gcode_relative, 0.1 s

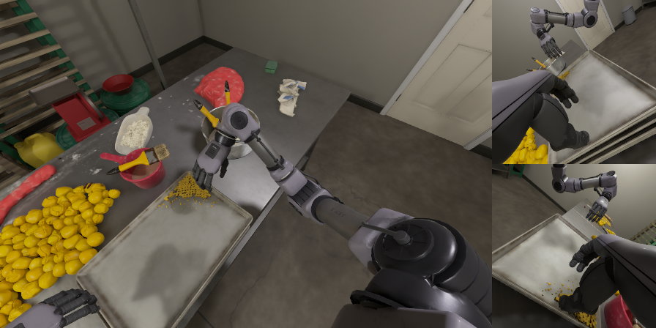R 481 -234 167, 1 17 -98, -4 98 17, 52, tips 15 13 124, 23 80 125, 5 80 125, -14 80 122, -35 81 109. L 466 221 166, 2 -18 -98, -3 98 -18, 52, tips 15 -13 124, 24 -80 125, 5 -80 125, -14 -80 122, -35 -81 110. Base. Head -51 56. Camera 205 -55 732, 35 -43 -83, -78 -63 0

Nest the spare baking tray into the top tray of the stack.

T1 G91 G1 X0.0 Y0.0 Z0.0 A0.0 B0.0 C0.0 S52.4
T2 G91 G1 X0.0 Y0.0 Z0.0 A0.0 B0.0 C0.0 S52.2
